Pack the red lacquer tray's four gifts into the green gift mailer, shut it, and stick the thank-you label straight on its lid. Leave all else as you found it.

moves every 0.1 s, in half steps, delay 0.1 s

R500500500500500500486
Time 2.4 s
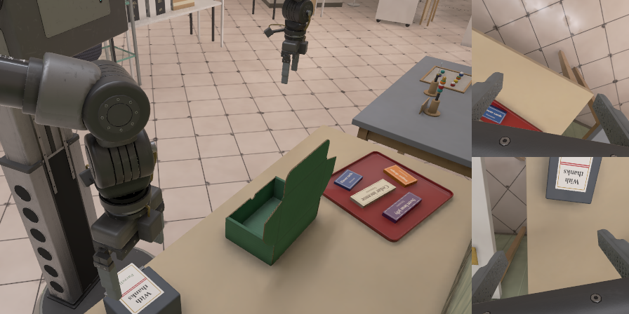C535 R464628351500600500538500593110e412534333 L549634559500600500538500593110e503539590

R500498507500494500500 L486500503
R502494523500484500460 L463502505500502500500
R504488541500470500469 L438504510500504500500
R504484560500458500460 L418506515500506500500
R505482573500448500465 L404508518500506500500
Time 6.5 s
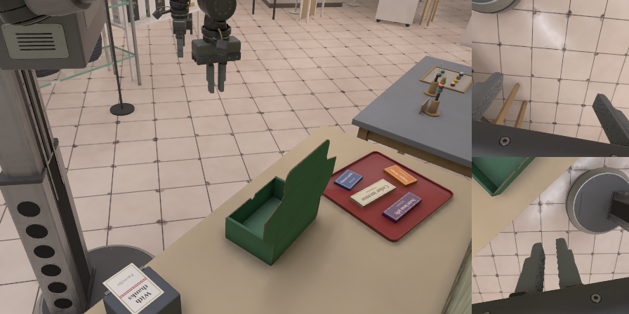C535 R490611480500600499409500459016e502517425 L448638620500600500492500600110e401542648

R501500496 B500500514
L505498496 B503500504
B512500500
R504502498 B525500499
B537500499
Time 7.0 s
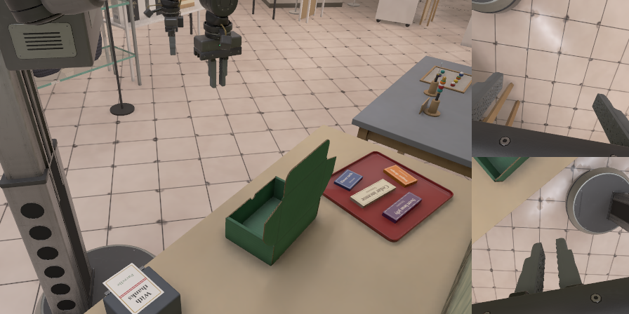C535 R491610485501600500411500454016e507517432 L442637623501600500487500599110e395542649

B546500500
B555500500
B561500500
B564500500
B564500500
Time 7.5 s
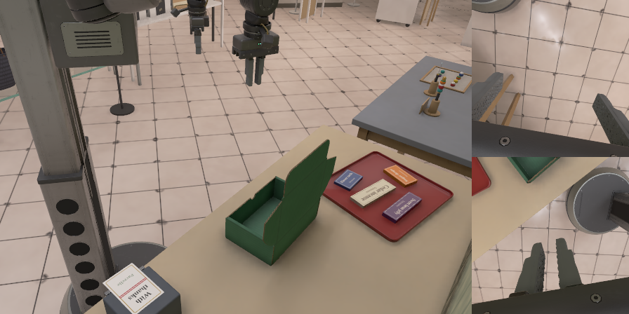C535 R518611491500600500411500454016e533517438 L469637629500600500487500599110e421542655

B564500500
B559500501
B553500501
B544500500
B533500500
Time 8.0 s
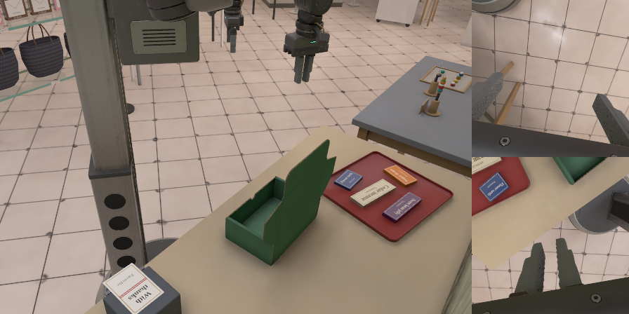C535 R550611498500600500411500454016e564517445 L501638636500600500487500599110e452542662

B522500500
B510500500
B502500496
B499500489
B499500479
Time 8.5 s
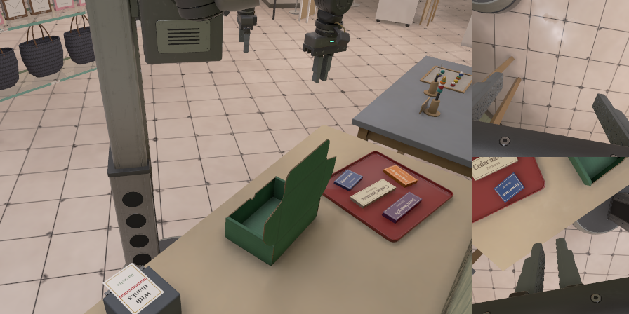C535 R560611500500600500411500454016e574517447 L511638638500600500487500599110e463542664

R502500497 L504500498 B500500470
B500500462
B500500455
B500500447
R497498498 L498498499 B500500441
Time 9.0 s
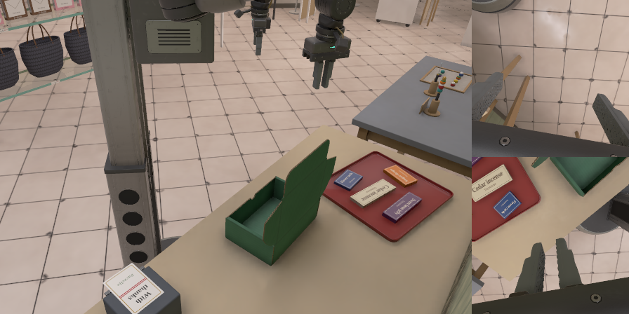C535 R559611487500600500406500465016e567517432 L527638630500600500499500600110e482542661

B500500436
R499500497 B500500429
L502500497 B500500425
B500500423
B500500420
